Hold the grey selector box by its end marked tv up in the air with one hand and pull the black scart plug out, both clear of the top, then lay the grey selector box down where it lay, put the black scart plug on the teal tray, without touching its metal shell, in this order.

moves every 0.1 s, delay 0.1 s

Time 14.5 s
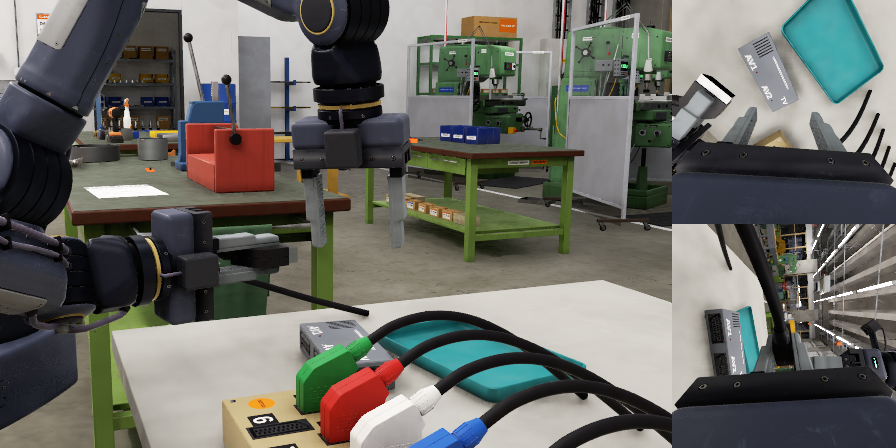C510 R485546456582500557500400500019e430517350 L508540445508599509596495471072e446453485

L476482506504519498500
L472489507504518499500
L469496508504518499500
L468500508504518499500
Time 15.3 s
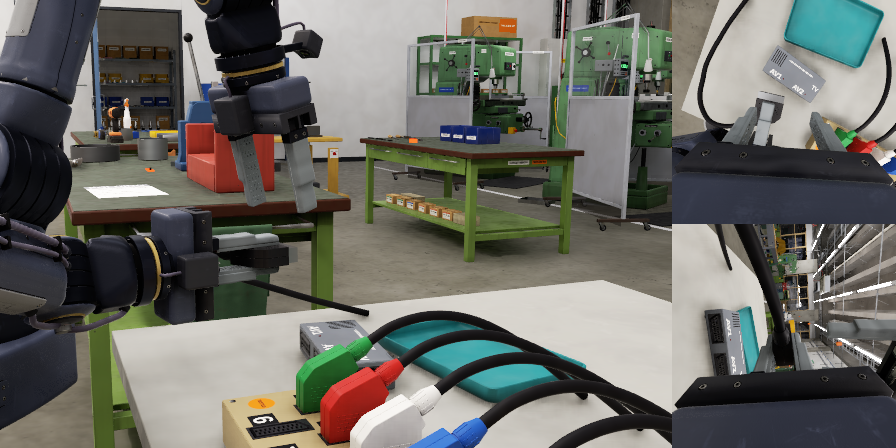C510 R485546456582500557500400500019e430517350 L486532450519597514567498426072e424448495

L486501504502508499500
hold
hold
hold
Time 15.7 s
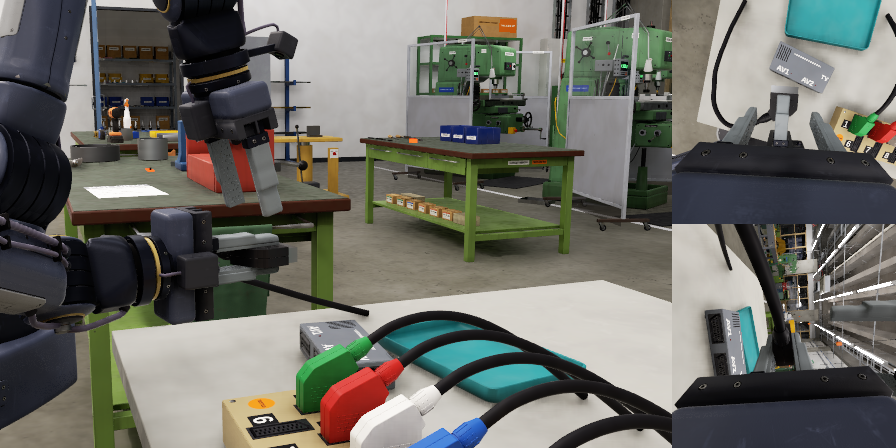C510 R485546456582500557500400500019e430517350 L480533452522596515557500418072e419448498

hold
L500507501500499500494
L502517503
L504525504500498501500
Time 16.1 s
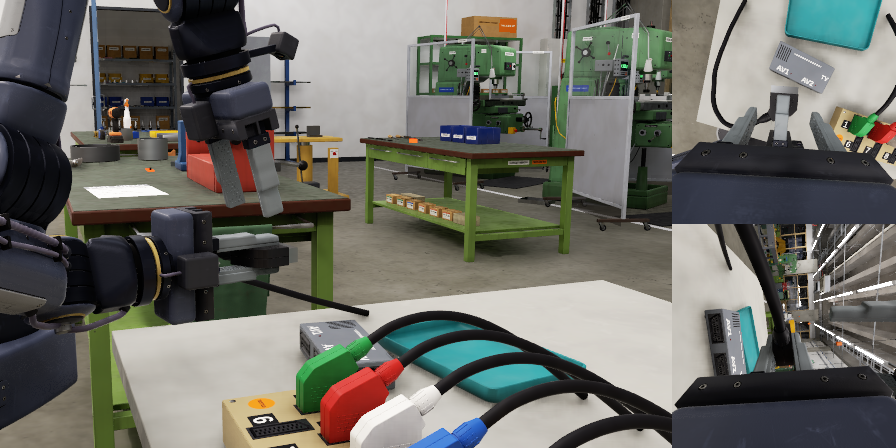C510 R485546456582500557500400500019e430517350 L480534452522597515558500418072e419448497

L505527505
L504523504
L502516503
L500508501
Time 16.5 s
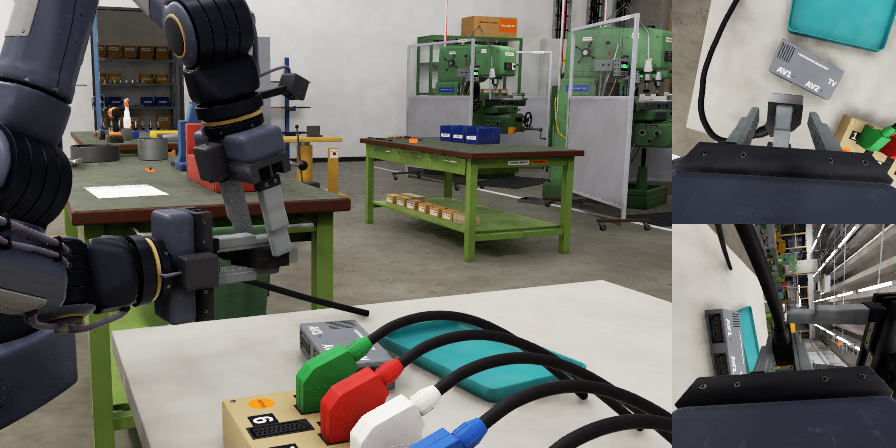C510 R485546456582500557500400500019e430517350 L483545454520597515559500419066e425448495

L499502500
hold
L498499500500500499460
L499499500500500500460
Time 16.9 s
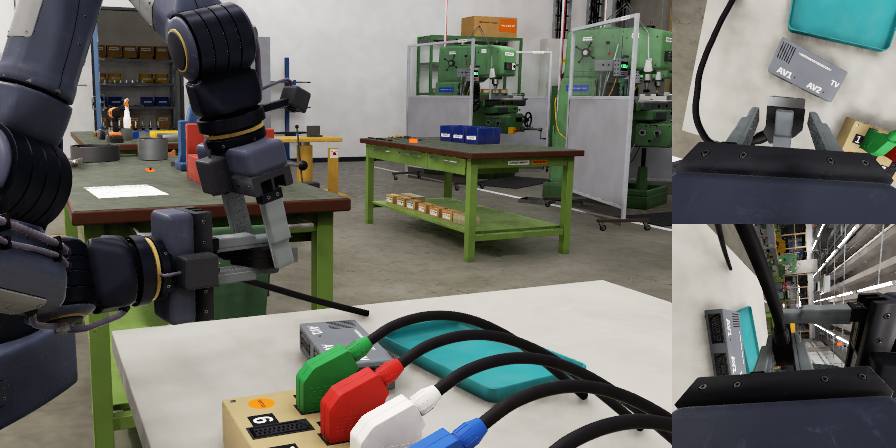C510 R485546456582500557500400500019e430517350 L483547454520597515559500419066e427448494

L499499500500500500460
L499499500500500500460
L498499500500500500460
R499499499500501500500 L498499500500500500490
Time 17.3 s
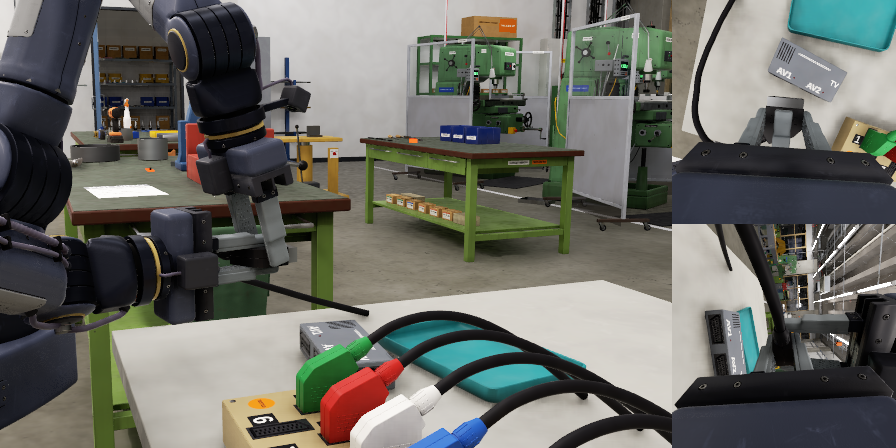C510 R485546456582500557500400500019e430517350 L483547454520597515559500419046e426448494

L498499500500500500490
L498499500500499500490
hold
hold
L499499500
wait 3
R499499499501501500531
hold
hold
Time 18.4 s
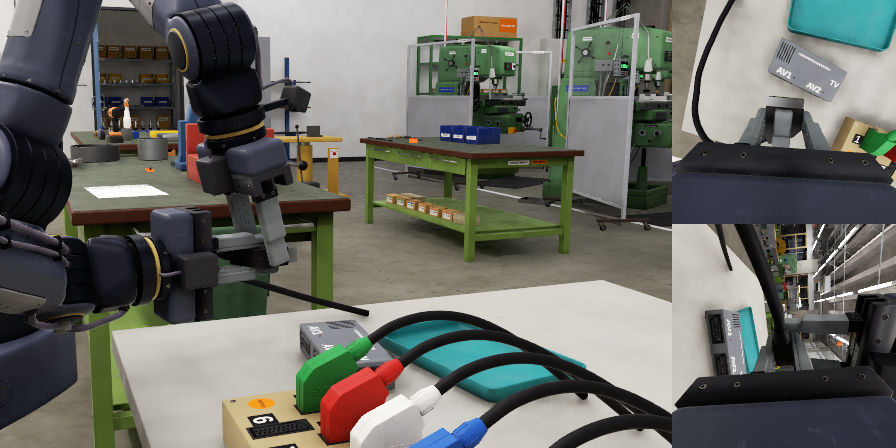C510 R485546456582500557500400500019e430517350 L483547454520597515559500419046e427448494

hold
hold
hold
hold
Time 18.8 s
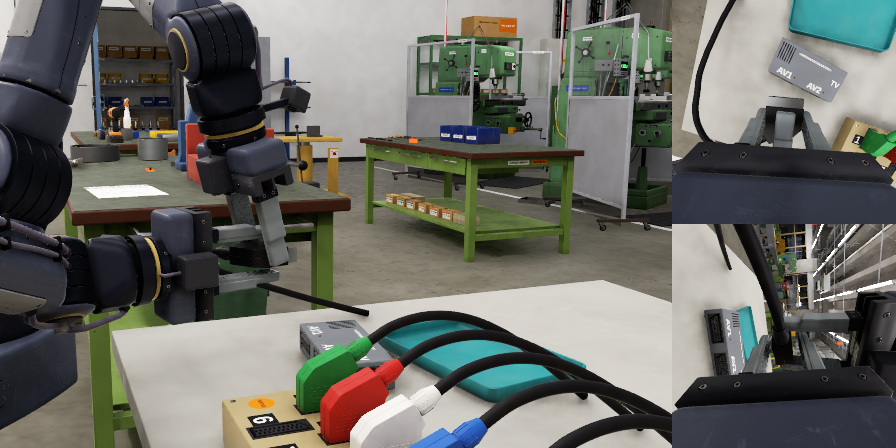C510 R485546456582500557500400500045e430518350 L483547454520597515560500420046e426448494

hold
R495499497 L504500500
R488499493 L513501500
R479500486 L525502500
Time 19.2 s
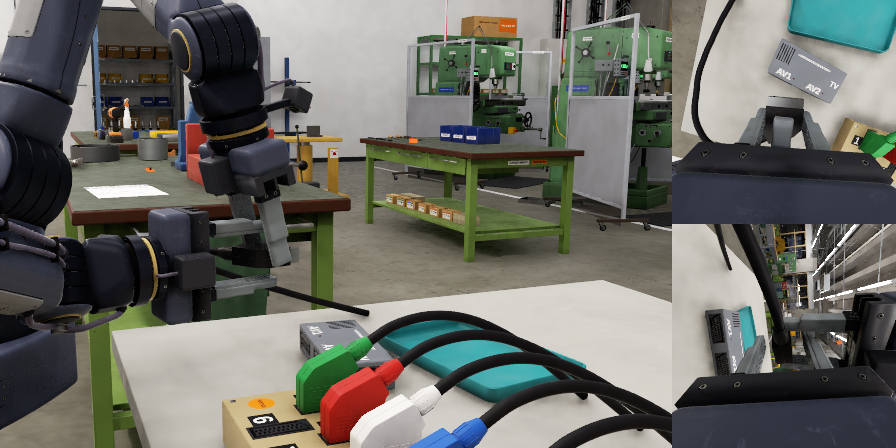C510 R484546455582500557500400500050e430518350 L485548455520597515559500420046e427448494

R471500481 L536504501500501499500
R469499480 L545505502
R475499484 L549506502
R485499490 L551506502501501499500
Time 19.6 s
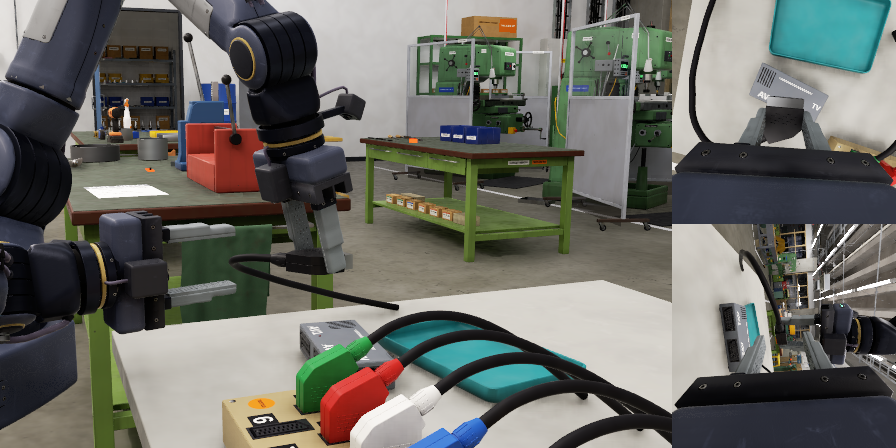C510 R473546448582500557500400500050e426517343 L501550455520597515559500419046e437450490

R493500496 L552506502
R497499500 L551505502500501499500
L551505502500501499500e535522493
L551508502
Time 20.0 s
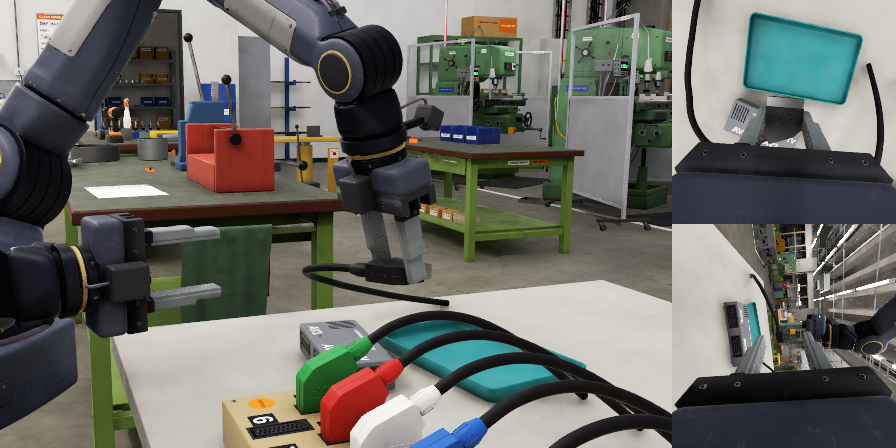C510 R471546446582500557500400500050e425517340 L522553456521597515558500419046e451457485

L550514502500501499500
L543522501
L534531501
L521532501
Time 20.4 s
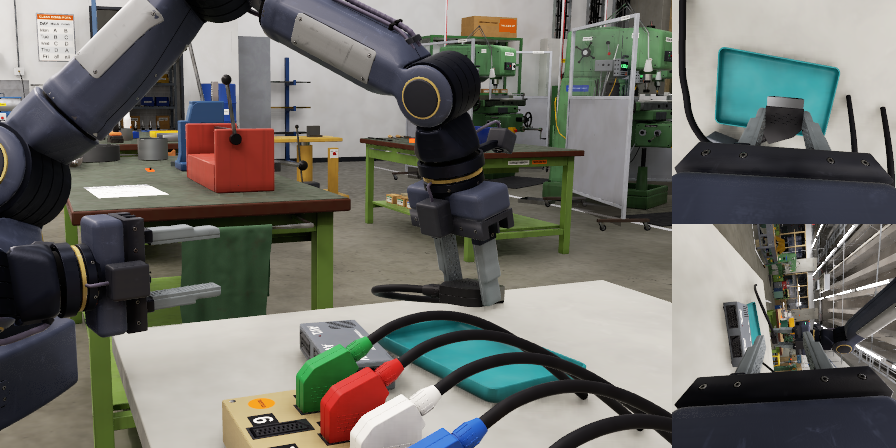C510 R471546446582500557500400500050e425517340 L542560457521597515557500418046e466468482

L509528500
L501517499
L498507499
hold
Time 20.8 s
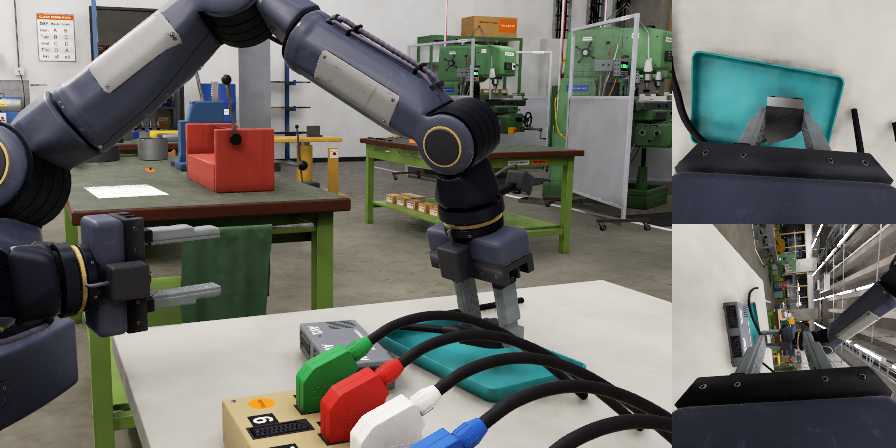C510 R471546446582500557500400500050e425517340 L546571457522597515557500418046e472475480

hold
L499507499500501500500
L499514499
L498516499
L498512499500501500500
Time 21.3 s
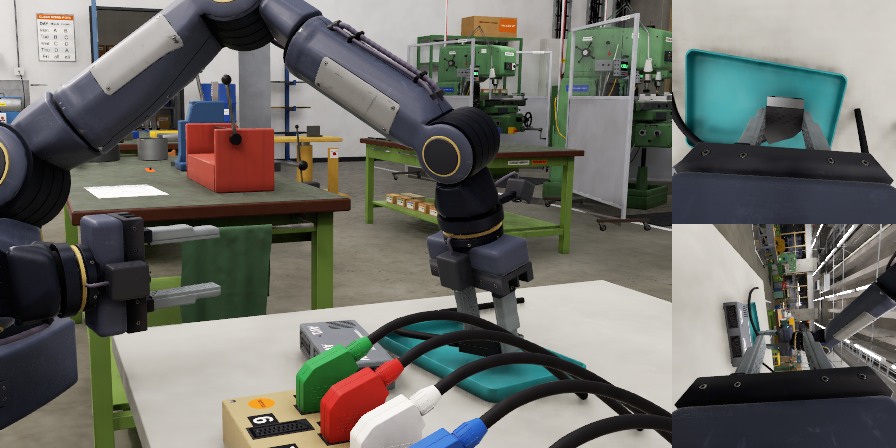C510 R471546446582500557500400500050e425517340 L546574457522597515556500417046e474477480

L498506500
L499502500500500500500
hold
hold
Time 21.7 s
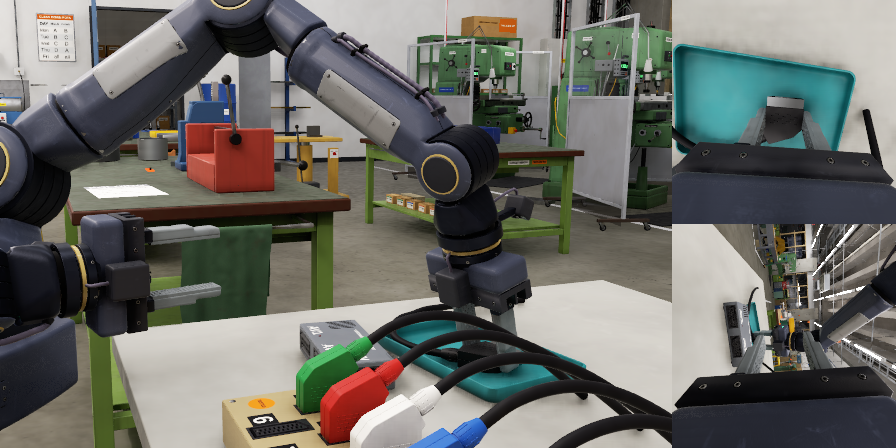C510 R471546446582500557500400500050e425517340 L546577457521597515556500417046e475478479

L499499499500500500522
hold
hold
hold
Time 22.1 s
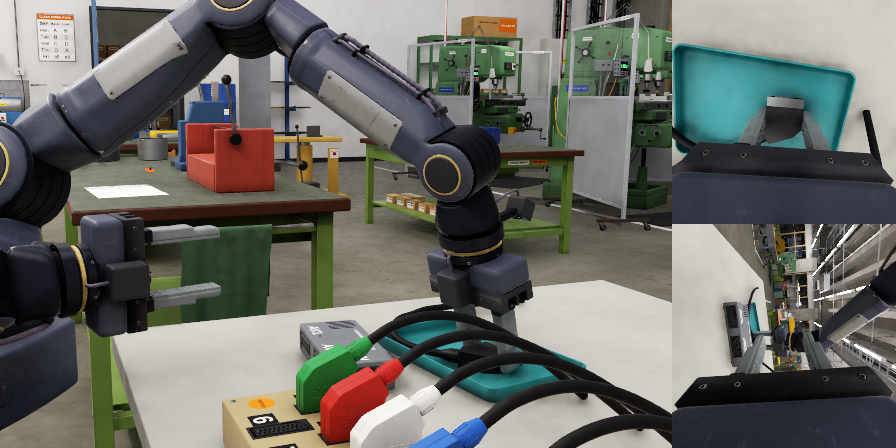C510 R471546446582500557500400500050e425517340 L546577457521597515556501417052e475478479

hold
hold
L499497500
L498491500
L497483499
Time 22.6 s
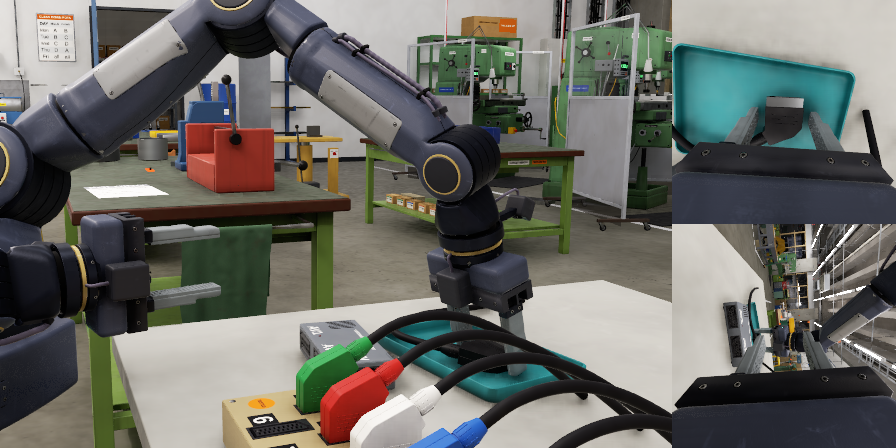C510 R471546446582500557500400500050e425517340 L546577457521597515556500417068e475478479

L495471497
L494461496
L493457496
L493459496
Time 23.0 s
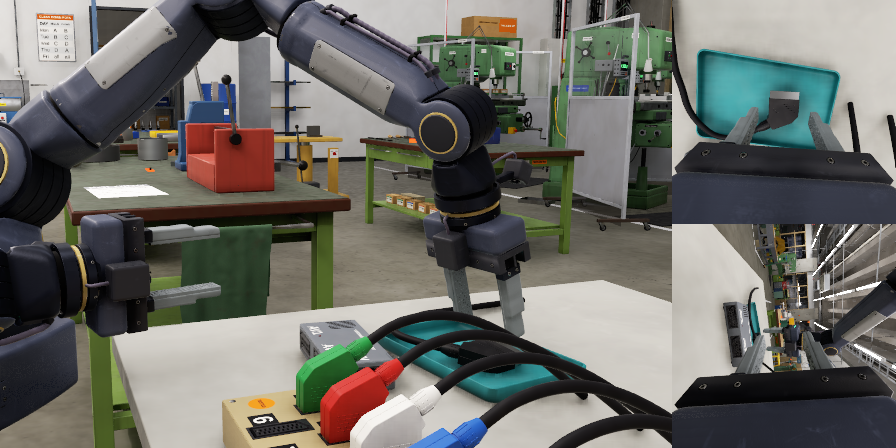C510 R471546446582500557500400500050e425517340 L545565456521597515556500417068e471473480

L494468497
L496478498
L498489499
hold
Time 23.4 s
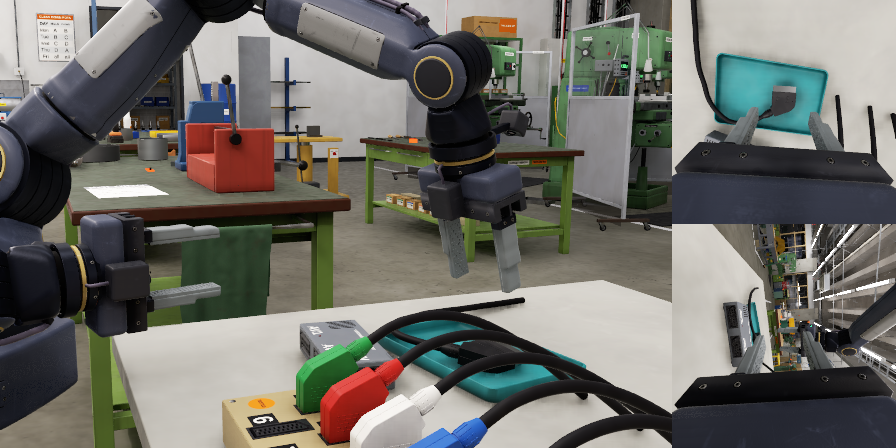C510 R471546446582500557500400500050e425517340 L543553455521597515556500417068e466468481

hold
L498499500
hold
hold
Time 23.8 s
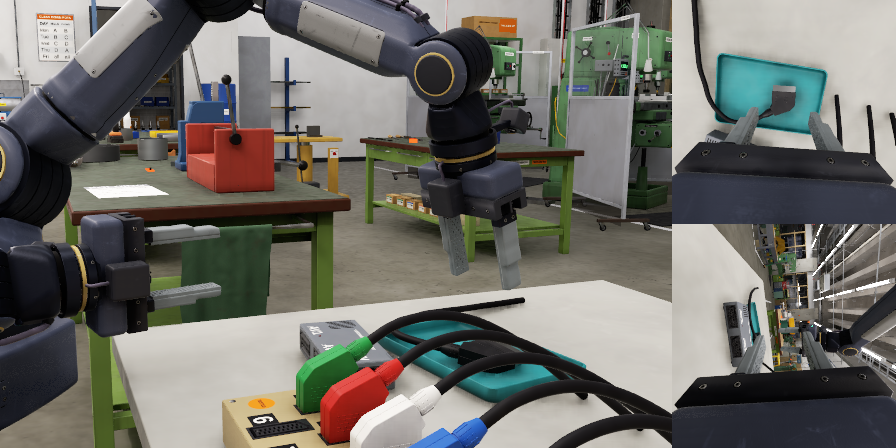C510 R471546446582500557500400500050e425517340 L543553455521597515556500417068e466468481

hold
hold
hold
hold
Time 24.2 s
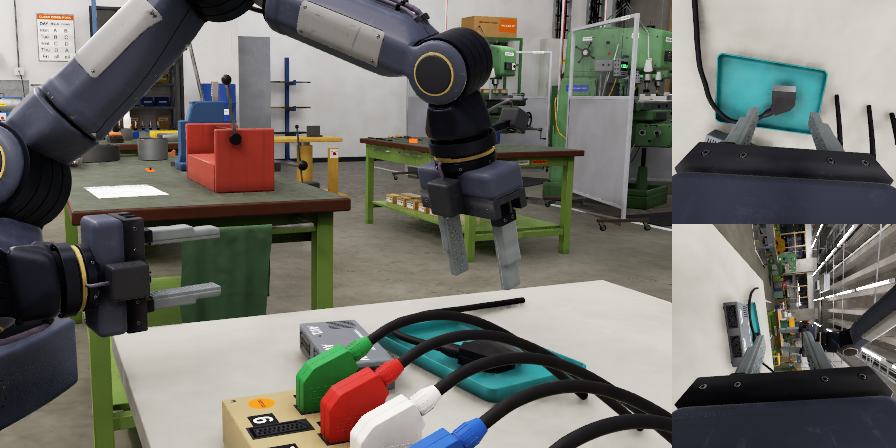C510 R471546446582500557500400500050e425517340 L543553455521597515556500417068e466468481

done
